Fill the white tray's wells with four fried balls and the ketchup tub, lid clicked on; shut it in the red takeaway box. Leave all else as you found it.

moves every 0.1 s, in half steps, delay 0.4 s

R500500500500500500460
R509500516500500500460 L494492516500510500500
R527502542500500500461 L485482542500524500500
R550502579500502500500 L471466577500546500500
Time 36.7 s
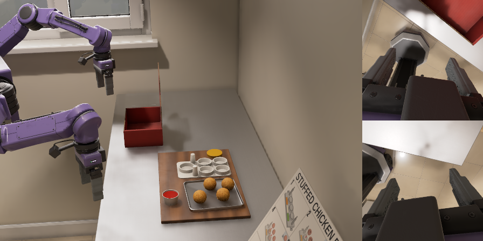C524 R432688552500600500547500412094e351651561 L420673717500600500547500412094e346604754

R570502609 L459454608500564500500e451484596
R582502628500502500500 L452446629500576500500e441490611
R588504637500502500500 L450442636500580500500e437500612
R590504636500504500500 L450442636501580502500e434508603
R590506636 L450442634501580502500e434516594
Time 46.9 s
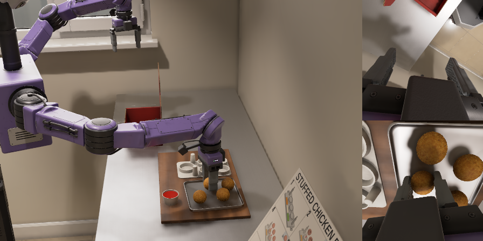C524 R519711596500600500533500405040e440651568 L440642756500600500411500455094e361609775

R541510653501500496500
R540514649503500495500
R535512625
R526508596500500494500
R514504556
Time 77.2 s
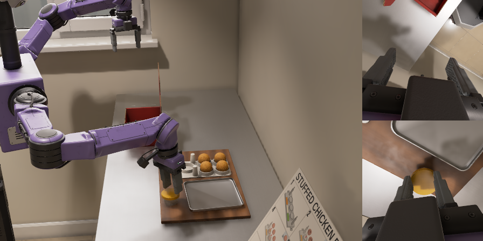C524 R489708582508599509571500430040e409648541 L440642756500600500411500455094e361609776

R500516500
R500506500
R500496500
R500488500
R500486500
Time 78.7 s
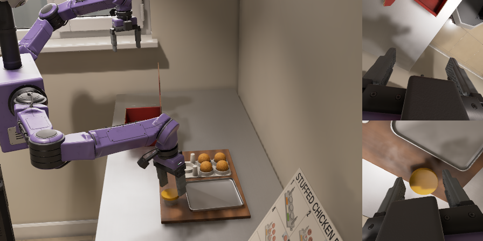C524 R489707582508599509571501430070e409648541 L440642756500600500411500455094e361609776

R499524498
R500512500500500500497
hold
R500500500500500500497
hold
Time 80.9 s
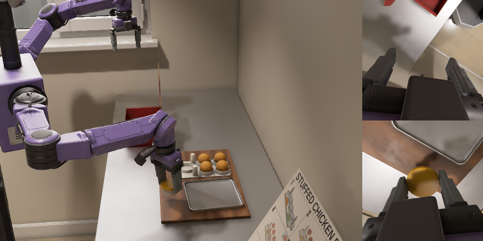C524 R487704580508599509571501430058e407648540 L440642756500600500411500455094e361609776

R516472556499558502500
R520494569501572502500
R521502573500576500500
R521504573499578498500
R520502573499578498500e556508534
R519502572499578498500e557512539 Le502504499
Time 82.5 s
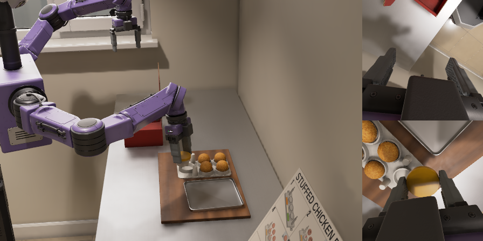C524 R498698619509599492441499419058e437648563 L440642756500600500411500455094e361609776

hold
hold
hold
R500500500
hold
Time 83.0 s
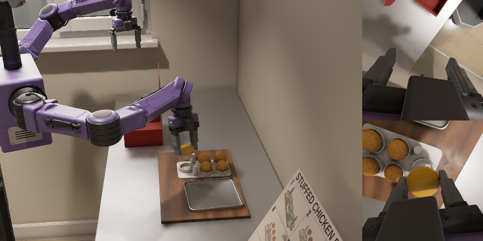C524 R500699630506599489414500448058e442647572 L440642756500600500411500455094e361609776

R500502500
R500514500
R499526498
R500536500
R500536500
R500536500
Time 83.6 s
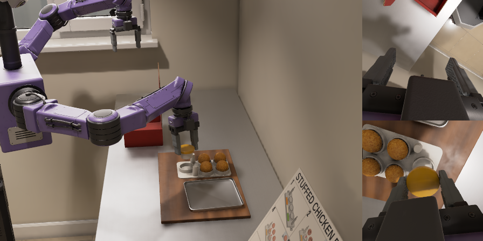C524 R500699630507599490414500449058e442647572 L440642756500600500411500455094e361609776

R500534500e501518502
R498534501
R498530501
R500520500
R500510500500502500510
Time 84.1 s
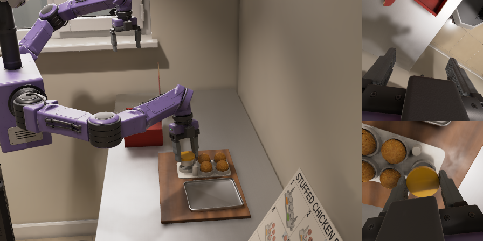C524 R500707630506599489414500449058e442650572 L440642756500600500411500455094e361609776

R500502500500502500508
hold
hold
hold
hold
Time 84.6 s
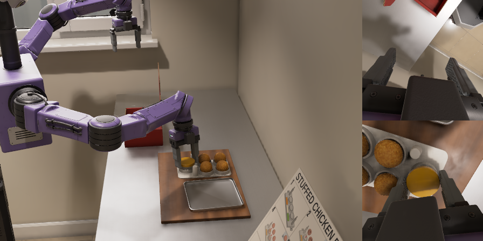C524 R500712630506599489414500449066e442652572 L440642756500600500411500455094e361609776

R500474500
R500450500500502500500
R502434506502520499500
R504444513504540499460e510480514
R508466521506558500460e511486522
R509490522506564500477e511480524
R507504523506558500500e509442524
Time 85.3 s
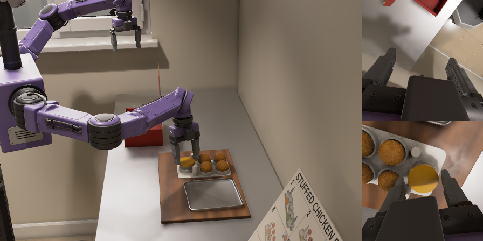C524 R500705630506599490412500452066e442649572 L440642756500600500411500455094e361609776

R506506519506548500500e504406528
R506502515506542498500e498388534
R506502513506546500500e494382552
R506506515506554500500e489378576
R511506516506562500500e485380598
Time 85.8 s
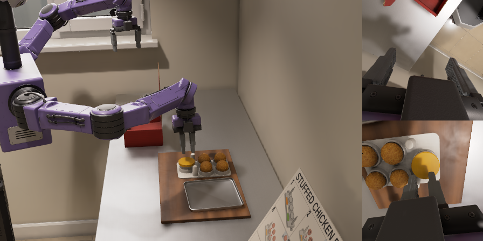C524 R502702635502600492400501492022e445640577 L440642756500600500411500455094e361609776

R513506515506566498500e481398612
R512502513506562498500e482424608
R510502512506550498500e484452588
R507500508504534499500e488474560
R503502503502518499500e495488533
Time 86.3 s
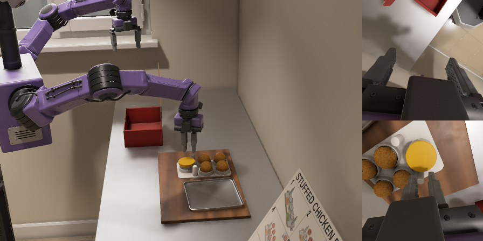C524 R503703639500600497406501533022e442614594 L440642756500600500411500455094e361609776

hold
hold
hold
hold
R498514501e503504510
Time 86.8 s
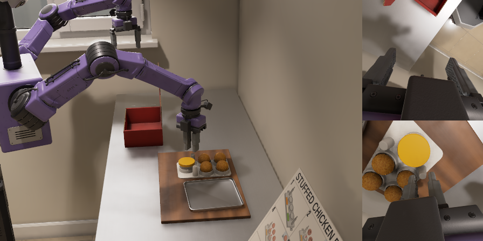C524 R505703641500600500417500556022e440607607 L440642756500600500411500455094e361609776

R498528501e504506520
R498540499e505508530
R500538500e505510530
R500536500e506510527
R500532500e506512521
R499522498e504508513
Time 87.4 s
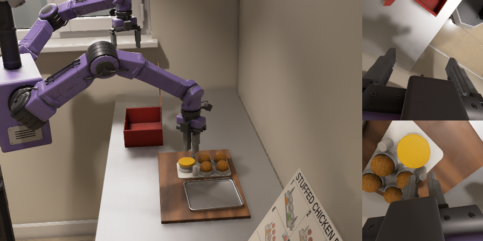C524 R505706641500600500417500556022e440608609 L440642756500600500411500455094e361609776

hold
hold
hold
R498500501500500500493
hold
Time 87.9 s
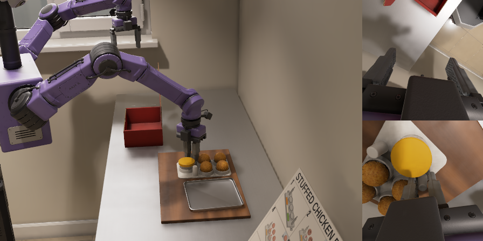C524 R505713641500600500417500556022e441610614 L440642756500600500411500455094e361609776

R500500500500500500494e498498509
R500500500
R500500500500500500494
hold
hold
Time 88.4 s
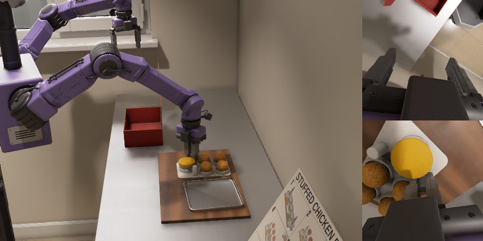C524 R505713641500600500417500556016e441610614 L440642756500600500411500455094e361609776

R500472500e488484510 L522518498489508497460
R498442501500498500500e475466520 L548538494477516494460
R489408499500490500500e457444517 L583566492462528490460
R472402498500478500500 L605580490455536488476
R447420491500458500500 L617590488448540486500
R424450483498440501500 L617590486447540484500
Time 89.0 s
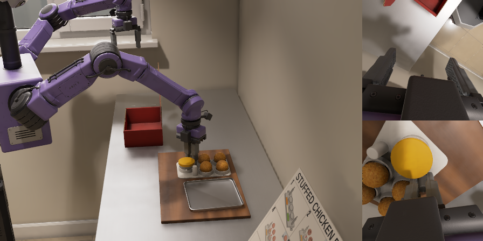C524 R504711640500600500417500556016e439608616 L441643756501600497410500457067e363612776

R408478479498428501500 L600576485454534486500
R402488479498424501500 L576558488465526487500
R400492479500422500500e450460436 L542532494479514492500
R400492479500422500500e449466432
R400492479500422500500e450472429 L502500499
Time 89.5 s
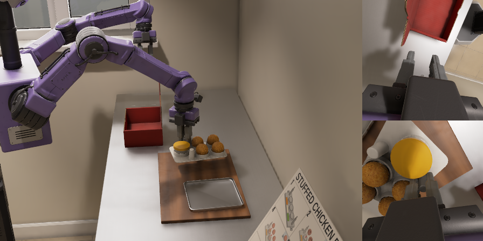C524 R495695639500600500405500532016e428594611 L464661754503592461401497484030e383629770

R401490481500422500500e451480425
R401492483500422500500e452486420
R406492484500426500500e452492422
R419494488500438500500e462500434
R434496494501452502500e493540398
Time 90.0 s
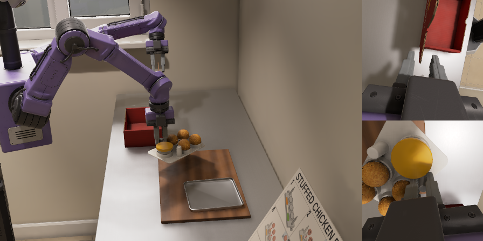C524 R474694634500600500403500474016e417587597 L472666753503586450400500493030e389633764

R450496500500462500500e517574372
R459496502502466499500e526596369
R465494523501468498500e532580418
R462494568501472498500e544536495
R464492613499478498500e555492567
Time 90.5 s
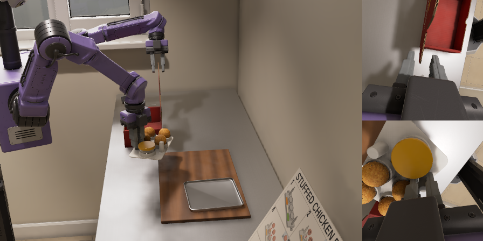C524 R455692631499600500427499432016e412591576 L472666753504586450400500493030e389633764

R473492643e555466617
R483492653e550468635
R487494654e541476640
R488496650e529484642
R490498651e517492643
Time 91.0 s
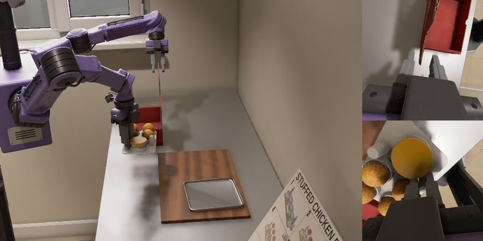C524 R447691643501600499443499418016e421597577 L472666752504587450400500493030e389633764

R495498652e512504640
R500500654e510516635 L499500502
R503502643e508526621
R503504618
R503502582504500499500
